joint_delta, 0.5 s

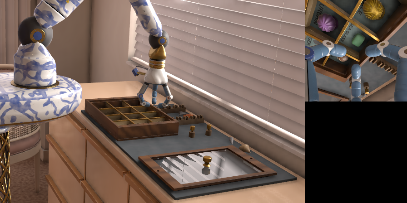R joints 6 38 0 111 0 32 -10, 493 -46 85, 0 0 -100, 100 6 0, 37, tips 0 -27 132, 23 13 133, -23 13 133. Torso joints 539. Base. Camera -344 -1632 614, 45 85 -27, 89 -44 7

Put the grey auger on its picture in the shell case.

R500500500501500500500501t500501500i500500500m500500500 B499420500
